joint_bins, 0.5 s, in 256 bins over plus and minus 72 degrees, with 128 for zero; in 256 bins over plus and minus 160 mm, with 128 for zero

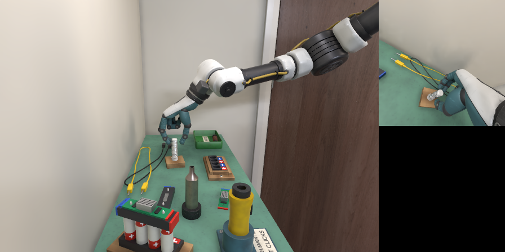R joints 0 53 71 35 -46 35, 392 -666 879, 0 0 -100, 76 -65 0, 25, tips 15 28 124, 23 68 125, 6 68 125, -10 40 66, -21 39 59. Torso joints 441. Base. Camera 707 -95 1103, -52 -81 -27, -84 54 1

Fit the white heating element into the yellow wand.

132 123 121 126 131 123 39 127 127 130 128 126 129 128 124 129 128 128 128 128 128 129 128 128 128 128
